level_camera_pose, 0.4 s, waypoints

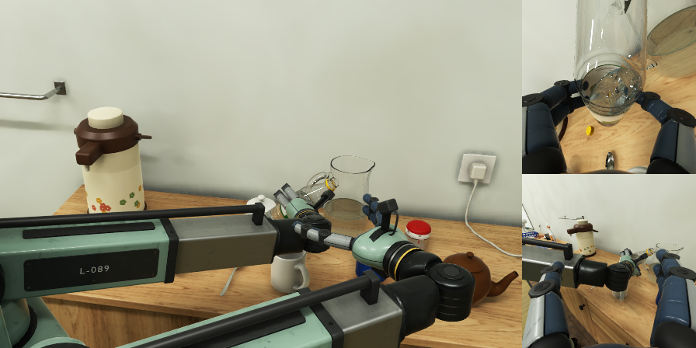R 137 471 752, -49 7 87, 87 -2 50, 126, tips 0 -75 146, 12 74 147, -12 74 147. L 98 640 1065, -6 32 95, 67 71 -19, 52, tips 0 35 138, 12 -34 136, -12 -34 136. Camera 779, 1 46 89, 100 -2 0
R534618438451507587587498550126t500500500i500500500m500500500 L525660516494532595567571481052t500500500i500500500m500500500

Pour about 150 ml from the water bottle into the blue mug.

L539673509491525596548586482037t500475490i500520493m500517496
